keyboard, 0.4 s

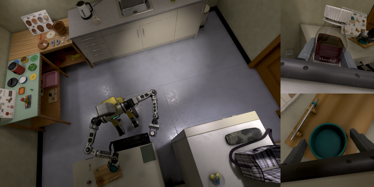R -544 1755 -203, -32 71 -63, -89 0 45, 105. L -88 1647 137, -21 0 -98, -98 0 21, 55. Base. Camera 1795, -13 93 35, 99 13 0

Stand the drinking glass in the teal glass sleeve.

R> d5 r13 w7 q1 L> x10
